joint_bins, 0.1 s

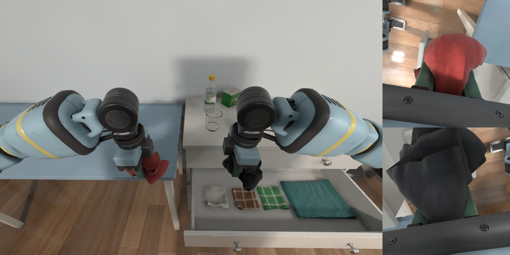R joints 107 34 -76 113 87 -101 -11, 441 -128 972, 0 0 -100, -100 2 0, 24. L joints 106 37 -75 115 88 -102 -15, 438 144 969, -1 0 -100, 100 -2 -1, 24. Torso joints 421. Base. Head 0 40. Camera 191 0 1339, 77 0 -64, 0 -100 0

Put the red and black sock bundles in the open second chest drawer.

128 128 128 128 128 128 128 51 128 128 128 128 128 128 128 51 128 128 124 128 128 128
